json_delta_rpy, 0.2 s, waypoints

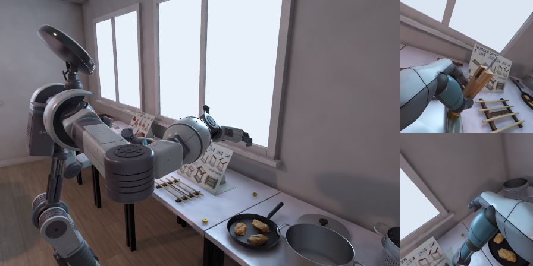R 616 -439 1238, 59 58 -56, 70 -71 0, 119, tips 22 -21 148, 30 137 149, 6 137 151. L 623 308 966, 2 -85 -52, -100 -1 -1, 29, tips 22 -32 153, 29 -81 155, 6 -82 155. Base. Camera -235 -1228 1577, 62 74 -26, 77 -63 3

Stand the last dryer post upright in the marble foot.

{"right": {"position": {"x": 0.0, "y": -0.1, "z": -0.1}, "thumb": {"thumb_x": -0.1, "thumb_y": -0.3, "thumb_z": 0.0}, "index": {"index_x": -0.1, "index_y": 0.7, "index_z": -0.1}}, "left": {"position": {"x": -0.7, "y": 17.6, "z": 11.4}, "grip": 0.39, "thumb": {"thumb_x": 0.0, "thumb_y": 9.6, "thumb_z": 0.1}, "index": {"index_x": 0.0, "index_y": -11.7, "index_z": -1.0}, "middle": {"middle_x": 0.0, "middle_y": -10.7, "middle_z": -1.0}}}
